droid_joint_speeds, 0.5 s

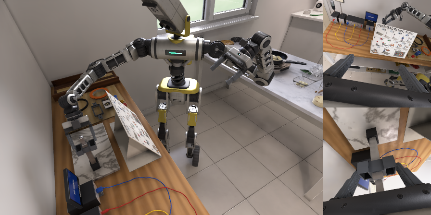R joints 68 51 -64 59 -85 62 140, 620 -361 205, 44 37 -82, -64 77 0, 88. L joints 23 62 26 131 -66 92 -2, 326 237 446, 40 -70 -59, -84 -54 8, 110. Torso joints 475. Base. Camera 1063 149 849, -75 -20 -64, -21 98 -5

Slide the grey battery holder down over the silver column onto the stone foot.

[-0.27, -0.19, 0.01, -0.32, 0.08, -0.27, -0.32, 0.29, 0.00, 0.00, 0.00, 0.00, 0.00, 0.00, 0.00, 0.00, 0.000, 0.000, 0.000, 0.000]
